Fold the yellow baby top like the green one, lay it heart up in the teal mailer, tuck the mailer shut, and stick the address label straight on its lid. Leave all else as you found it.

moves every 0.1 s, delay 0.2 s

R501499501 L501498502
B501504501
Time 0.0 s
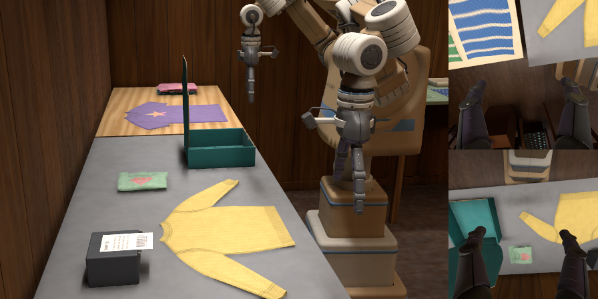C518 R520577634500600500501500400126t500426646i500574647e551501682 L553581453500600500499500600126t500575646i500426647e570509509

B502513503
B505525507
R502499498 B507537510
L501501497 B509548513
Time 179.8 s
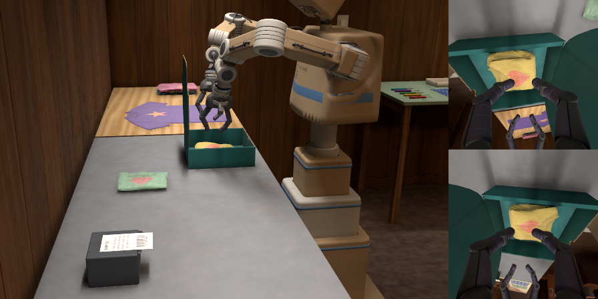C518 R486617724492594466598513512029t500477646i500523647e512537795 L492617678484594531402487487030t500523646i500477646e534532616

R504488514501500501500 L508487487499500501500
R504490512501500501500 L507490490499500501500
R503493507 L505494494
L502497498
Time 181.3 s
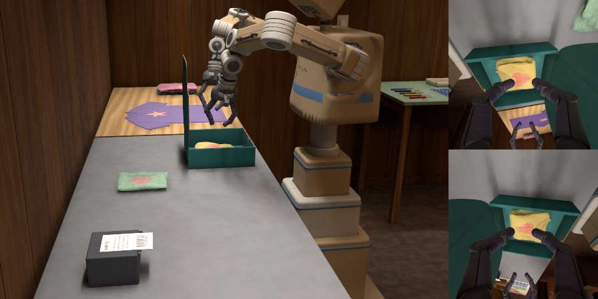C518 R488611732490594468598514513029t500477646i500523647e516533803 L496610672483594529402486487030t500523646i500477646e539526609

R501480502495499501500
R501479502495499501500
R500477501495499500500
R499475501494499500500
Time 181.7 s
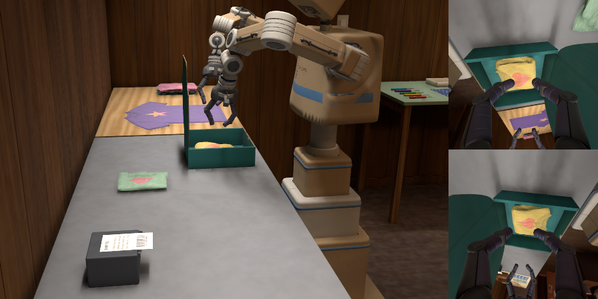C518 R488605732490592463598516513037t500473647i500526647e518532806 L496610672483594529402486487030t500523646i500477646e539526609

R499474502493498501500
R499472501493498501500
R498471501492499500500
R497469501492499500500e508494509
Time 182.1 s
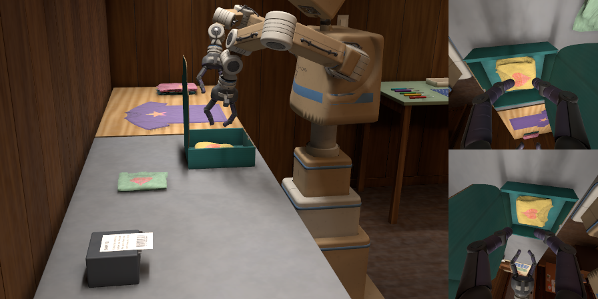C518 R487594733490588454597518513037t500473647i500526647e521530812 L496610672483594529402486487030t500523646i500477646e539527609

R497468500492498501500
R496468500491498501500
R496467500491498501500
R495466500491498501500
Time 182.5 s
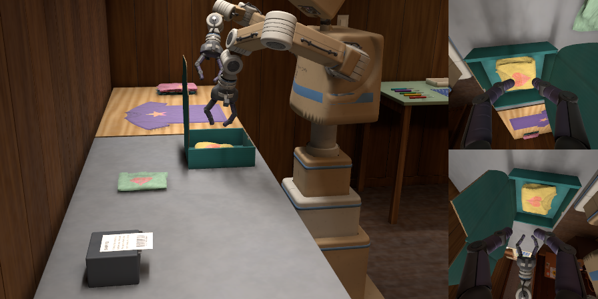C518 R485581733490582444597521513037t500473647i500526647e525527816 L496610672483594529402486487030t500523646i500477646e539526609

R493463499492498501500
R491461498493499500500
R488460496493499500500
R487464495494498501500
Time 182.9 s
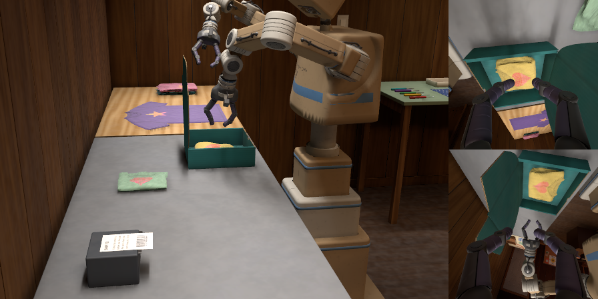C518 R482566733491574433596523513037t500473647i500527647e528526819 L496610672483594529402486487030t500523646i500477646e539527609

R485474495494498501500
R483483493494499501500
R478492489495499500500
R475498485496499500500
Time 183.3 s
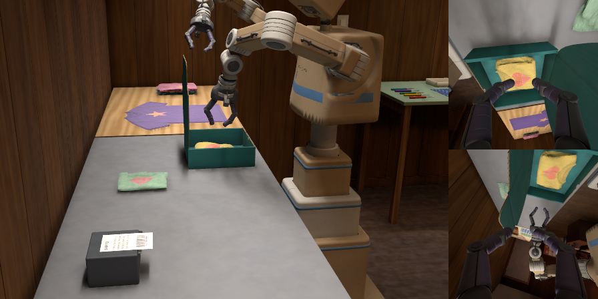C518 R475552731492567427596525513037t500473647i500526647e527522814 L496610672483594529402486487030t500523646i500477646e539526609

R478502481496499500500
R486503481497500500500
R493506482
R498510483
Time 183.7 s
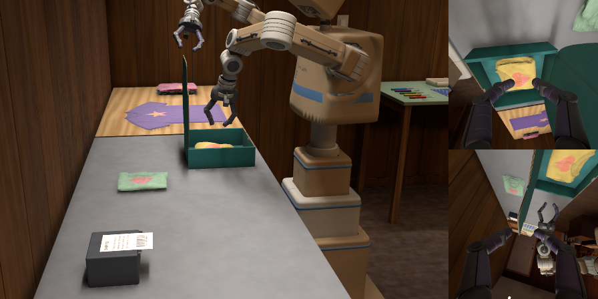C518 R465552724494563423596525513037t500473647i500527647e522522805 L496610672483594529402486487030t500523646i500477646e539526609

R499513484 L502499500
R500515485
R501515487
R502514489
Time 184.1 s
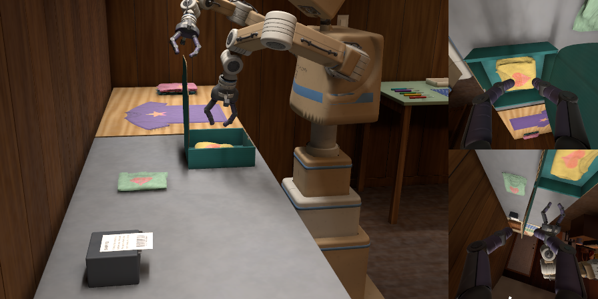C518 R463557717494563422596525513037t500473647i500526647e518524800 L496610672483594529402486487030t500523646i500477646e539526609

R502508494
R502501498
hold
hold
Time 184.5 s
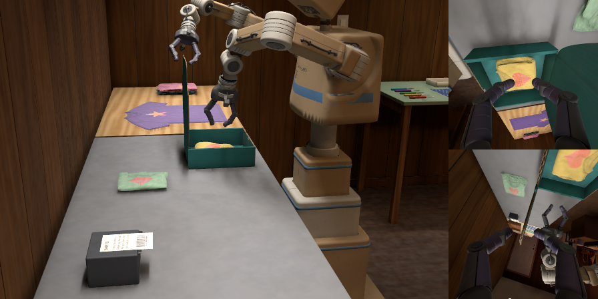C518 R463562713493562422596525512037t500473647i500527647e516528799 L496611672483594529402486487030t500523646i500477646e539527609

Rt500506500i500495500
hold
Rt500506500i500495500
Rt500506500i500495500
Rt500506500i500495500
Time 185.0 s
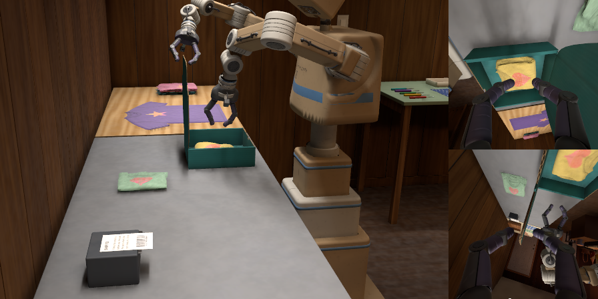C518 R463562713493562422596525512030t500477647i500524647e516528799 L496610672483594529402486487030t500523646i500477646e539526609

Rt500506500i500495500
Rt500506500i500495500
Rt500506500i500495500
Rt500506500i500495500
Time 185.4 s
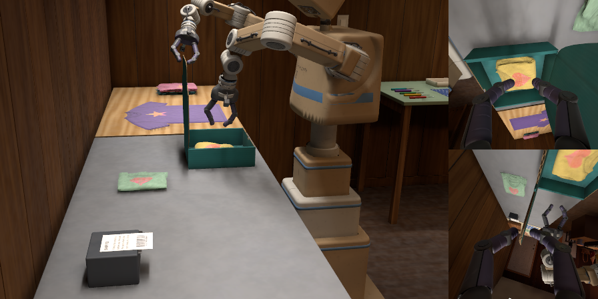C518 R463562713493562422596525512018t500484647i500518647e516528799 L496610672483594529402486487030t500523646i500477646e539526609

Rt500506500i500495500
Rt500506500i500495500
Ri500495500
Rt500501500i500497500
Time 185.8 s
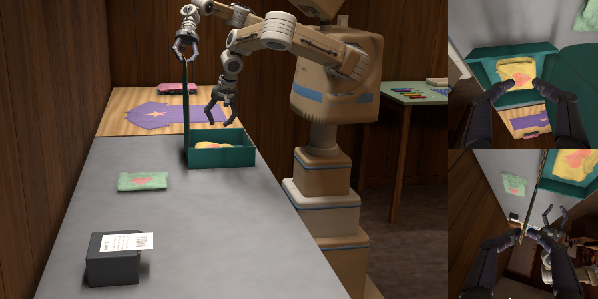C518 R463562713493562422596525512005t500491647i500513647e516528799 L496610672483594529402486487030t500523646i500477646e539526609

Rt500505497i500493497
Rt500509495i500488494
Rt500512494i500483492
Ri500484492
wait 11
R503499500499500504500
R505499500499500507500
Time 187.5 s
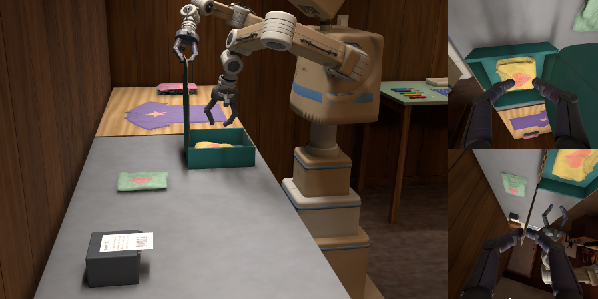C518 R463562713494562422596525512000t500495646i500509646e516528799 L496610672483594529402486487030t500523646i500477646e539526609

R506499501498500509500
R506499501498500511500e505504516
R507500501498500512500 Le499499503
R508500501498500513500
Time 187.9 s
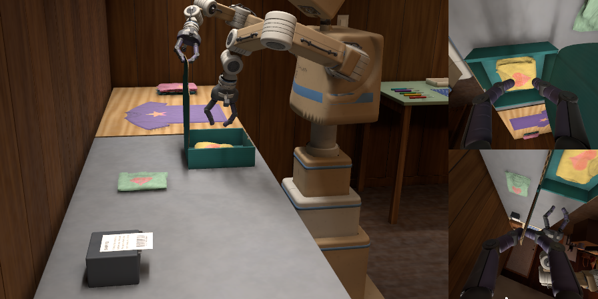C518 R464562713488560421593534512000t500495646i500509646e517530804 L496610672483594529402486487030t500523646i500477646e539526609

R508501501498500514500
R508502501498500515500
R509503501498500516500
R510504501498500516500
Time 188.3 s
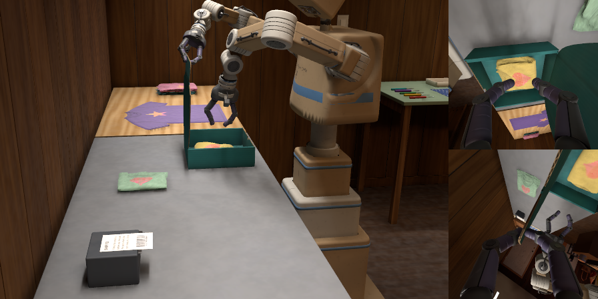C518 R467563713477555420585552511000t500494646i500509646e520532812 L496610672483594529402486487030t500523646i500477646e539526609

R509505501498500516500
R508506501498500516500
R508507501499500516500t500514494i500486494
R507508501499500515500
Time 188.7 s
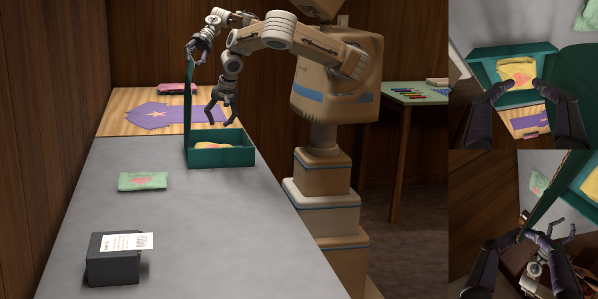C518 R470563714465545418571570508000t500492647i500509646e523537819 L496610672483594529402486487030t500523646i500477646e539526609

R506509501499500515500
R505510500499500514500
R505511500499500513500
R504511500499500511500
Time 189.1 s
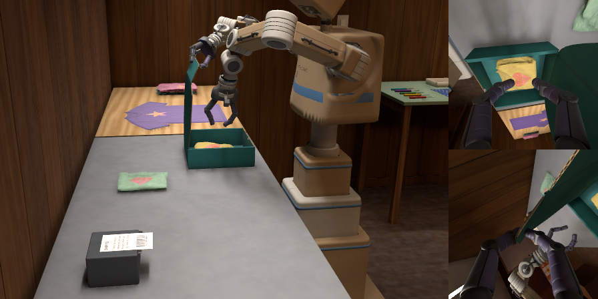C518 R473564714456533417553585506000t500491647i500509646e526542824 L496610672483594529402486487030t500523646i500477646e539526609

R503510500500500509500t500515492i500489495
R503509500500500508500
R502507500500500505500
hold
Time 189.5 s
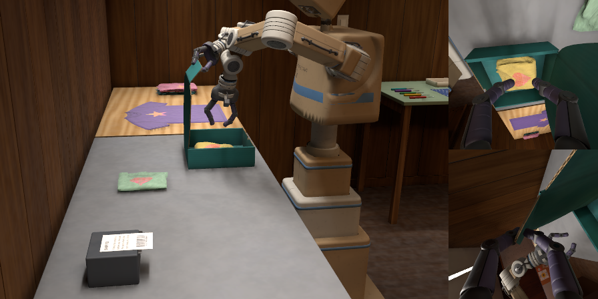C518 R474567714451524416537593504000t500491647i500507645e527548826 L496611672483594529402486487030t500523646i500477646e539526609

hold
hold
Rt500515493i500491496
hold
hold
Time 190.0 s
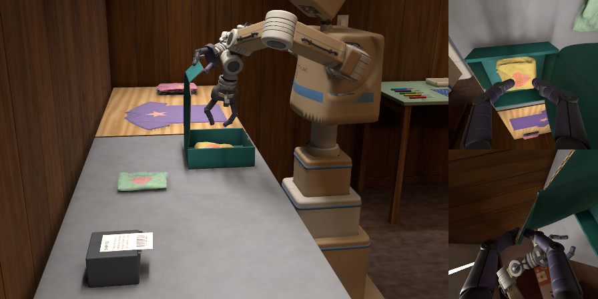C518 R474567714450520416533594503000t500492647i500507645e527550827 L496610672483594529402486487030t500523646i500477646e539526609

R501506500501500502500
R502509500501500506500
R502511500500501508500
R502512500500501509500
R502512500500500511500
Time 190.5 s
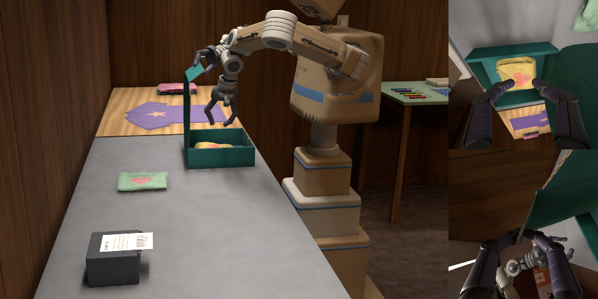C518 R475568714449518416529596503000t500492647i500507645e527552827 L496610672483594529402486487030t500523646i500477646e539526609

R502512500500500512500
R502512500499500513500
R501512500499500513500e500519497
R500511500499500512500e499516496
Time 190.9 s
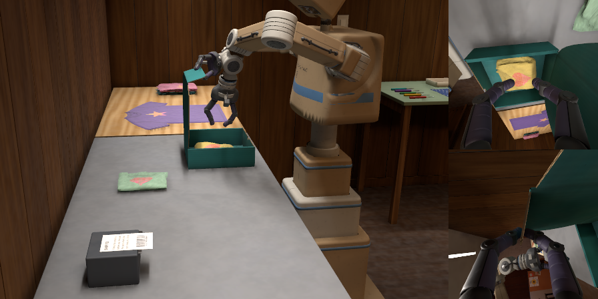C518 R476572715446509416513599502000t500492647i500507645e528559828 L496610672483594529402486487030t500523646i500477646e539526609

R500510500499500511500
R501509500499500509500
R501507500499500508500
hold
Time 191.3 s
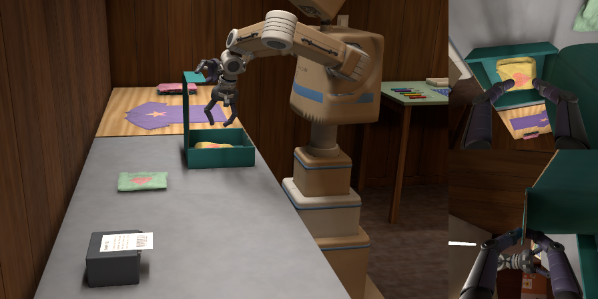C518 R476576715446497416494600500000t500493646i500507646e528566827 L496611672483594529402486487030t500523646i500477646e539526609

hold
hold
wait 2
R500503500500500502500
R500505500500500505500t500515493i500490496
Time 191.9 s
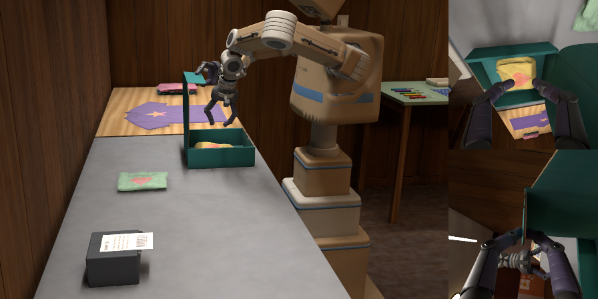C518 R476577715446493416489599499000t500493646i500508646e529570826 L496610672483594529402486487030t500523646i500477646e539526609

R500506500500500506500
R499507500500500507500
R499507500499500508500
R499508500499500509500
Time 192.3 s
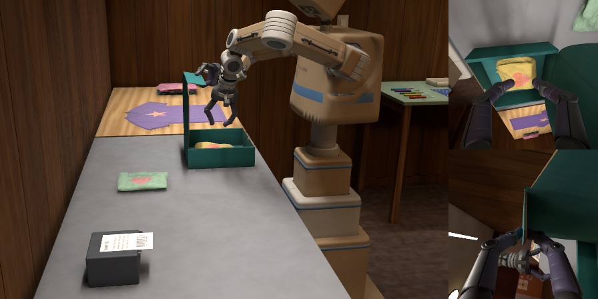C518 R476577715447489416483598498000t500494646i500508646e529572825 L496610672483594529402486487030t500523646i500477646e539526609

R498509500499500509500
R498508500500500508500
R498507499500500507500
R499507499500500506500
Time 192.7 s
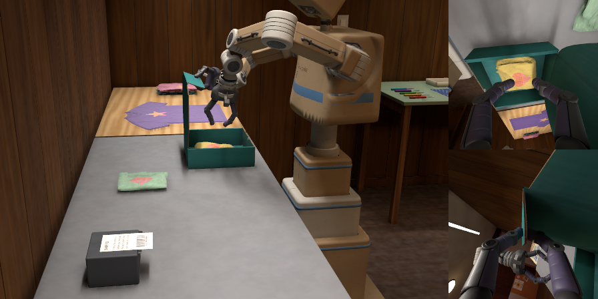C518 R475580715449481416470595496000t500494646i500508646e528577823 L496610672483594529402486487030t500523646i500477646e539526609

hold
R500503500
hold
hold
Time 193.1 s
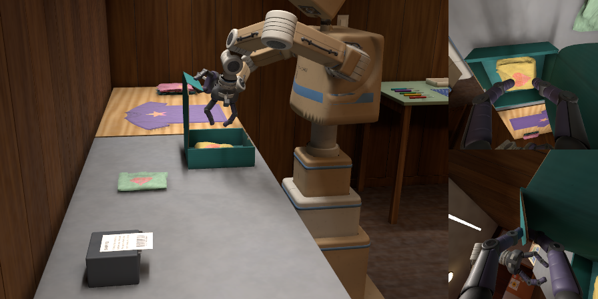C518 R474581714450476417463593496000t500494646i500509646e528579821 L496610672483594529402486487030t500523646i500477646e539526609

R501499500500500500500
hold
hold
hold
Rt500511494
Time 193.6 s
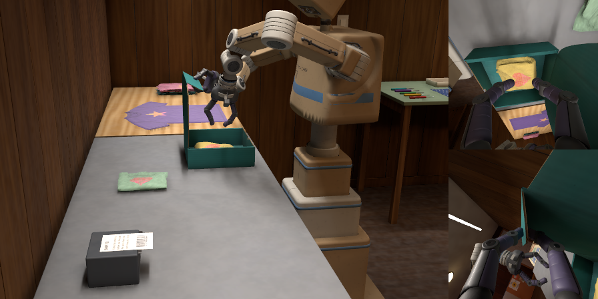C518 R474581714450476417462593495000t500495646i500509646e528579821 L496611672483594529402486487030t500523646i500477646e539526609

Rt500505498i500496499
Rt500499500i500501500
Rt500497500i500503500
Rt500496500i500505500
Rt500486498i500514500
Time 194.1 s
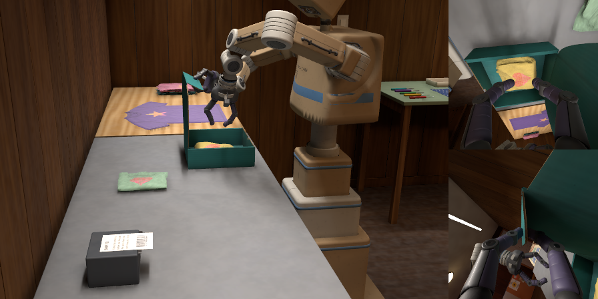C518 R474581714450476417463593495000t500493647i500509647e528579821 L496610672483594529402486487030t500523646i500477646e539526609

Rt500477497i500524500
Rt500474496i500519500
Rt500480496
Rt500489498
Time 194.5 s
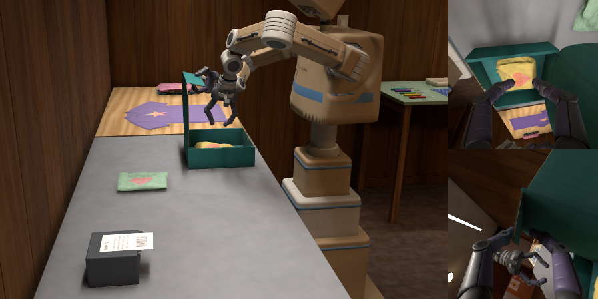C518 R474581715450476417463593496029t500476647i500521647e528579821 L496610672483594529402486487030t500523646i500477646e539526609

Rt500496499
Rt500501501
Rt500504501
Rt500506502
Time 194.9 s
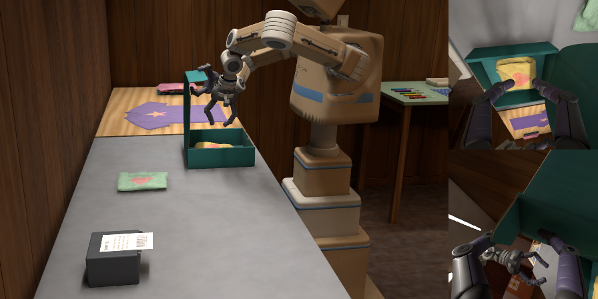C518 R474582715450476417463593496061t500455643i500533647e528579821 L496610672483594529402486487030t500523646i500477646e539526609

Rt500507502
Rt500508501
Rt500507501
Rt500507501
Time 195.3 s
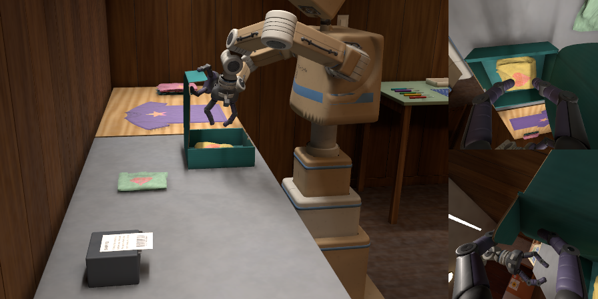C518 R474582715450476417463593496057t500460645i500533647e528579822 L496610672483594529402486487030t500523646i500477646e539526609

hold
Rt500505500
hold
hold
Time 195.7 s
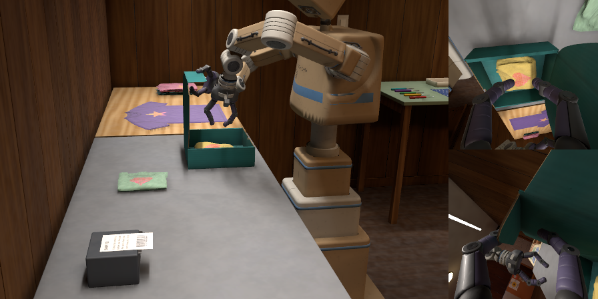C518 R474581715450476417463593496050t500466647i500533647e528579822 L496610672483594529402486487030t500523646i500477646e539526609

hold
hold
Rt500502499
hold
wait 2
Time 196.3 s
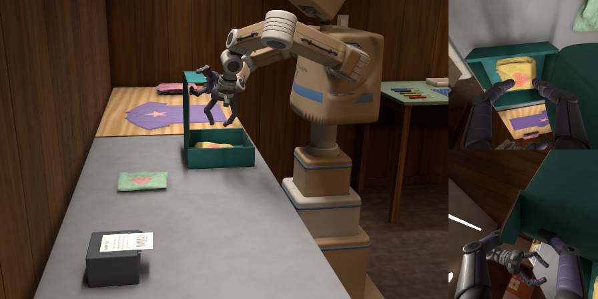C518 R474582715450476417463593496049t500467646i500533647e528579821 L496610672483594529402486487030t500523646i500477646e539526609

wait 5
Rt500501500
hold
hold
hold
hold
Rt500501500i500495500
Rt500501500
Rt500501500i500495500
Rt500501500i500495500
Rt500501500i500495500
Ri500495500
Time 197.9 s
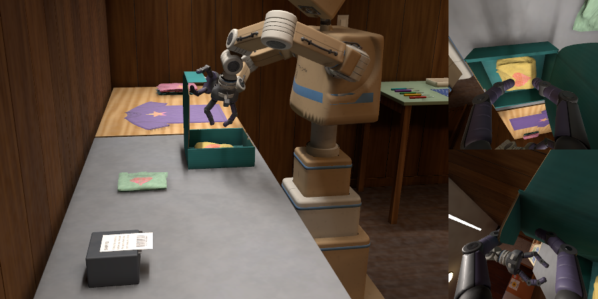C518 R474582715450476417463593496046t500466646i500528647e528579821 L496610672483594529402486487030t500523646i500477646e539526609

Ri500495500
Ri500495500
Rt500501500i500495500
Ri500495500
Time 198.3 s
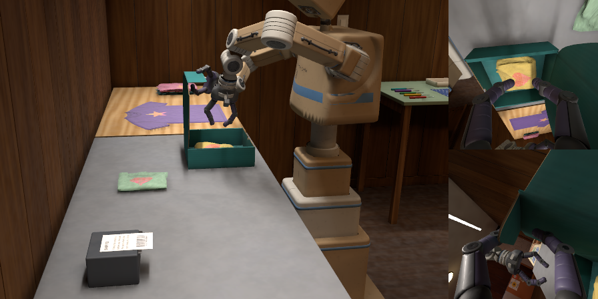C518 R474582715450476417463593496040t500466646i500523647e528579821 L496610672483594529402486487030t500523646i500477646e539526609

Ri500495500
Rt500501500i500495500
Ri500495500
Ri500495500
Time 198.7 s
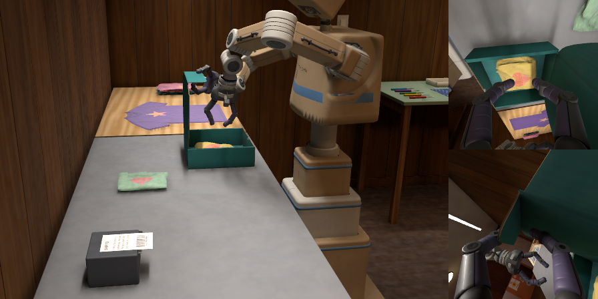C518 R474582715450476417463593496035t500466646i500517647e528579821 L496610672483594529402486487030t500523646i500477646e539526609

Ri500495500
Ri500495500
Ri500495500
Ri500494500
